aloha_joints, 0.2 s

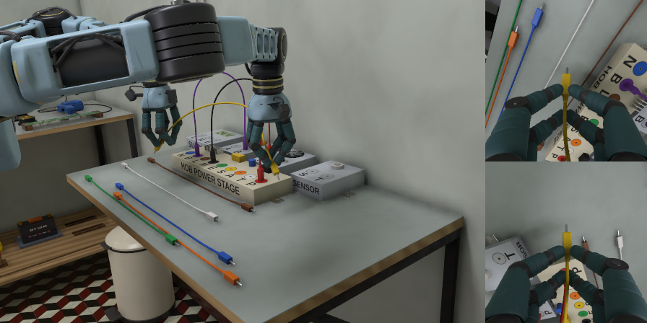R joints 100 43 -104 82 -80 82 55, 551 -235 918, 1 4 -100, -95 32 0, 4, tips 19 -8 129, 19 12 131, -19 4 130, -19 -5 130. L joints 105 27 -106 99 -80 77 98, 463 62 919, 3 -2 -100, 88 48 2, 4, tips 19 10 129, 19 -11 131, -19 -5 128, -19 4 128. Torso joints 647. Base. Camera -4 -941 1199, 54 78 -30, 81 -58 -7
[1.831, 0.473, -1.854, 1.734, -1.393, 1.346, 1.718, 0.04, 0.019, 0.010, 0.129, 0.019, -0.011, 0.131, -0.019, -0.005, 0.128, -0.019, 0.004, 0.128, 1.752, 0.756, -1.821, 1.427, -1.397, 1.429, 0.966, 0.04, 0.019, -0.008, 0.129, 0.019, 0.012, 0.131, -0.019, 0.004, 0.130, -0.019, -0.005, 0.130, 0.647, 0.000, 0.000, 0.000]

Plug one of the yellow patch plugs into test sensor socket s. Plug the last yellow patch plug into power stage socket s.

[1.820, 0.480, -1.832, 1.756, -1.450, 1.220, 1.909, 0.00, 0.019, -0.020, 0.109, 0.019, 0.033, 0.093, -0.019, 0.032, 0.096, -0.019, -0.032, 0.095, 1.716, 0.765, -1.769, 1.360, -1.344, 1.330, 1.032, 0.00, 0.019, 0.021, 0.109, 0.019, -0.033, 0.092, -0.019, -0.036, 0.092, -0.019, 0.035, 0.092, 0.647, 0.000, 0.000, 0.000]
